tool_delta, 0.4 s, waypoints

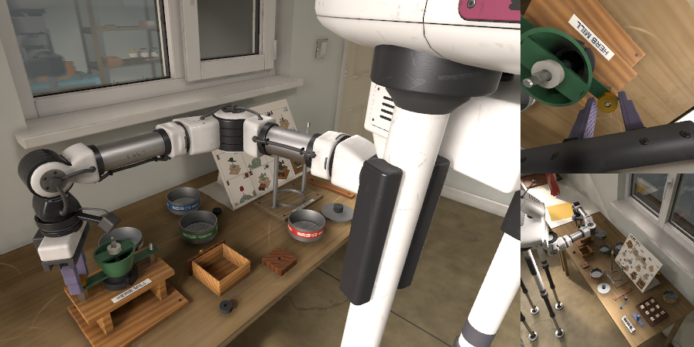R -331 467 477, 0 100 1, 22 1 -98, 34. Base. Camera 590, 1 45 90, 100 -2 0

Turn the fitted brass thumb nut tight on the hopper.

R500500500500500500466 B500500500
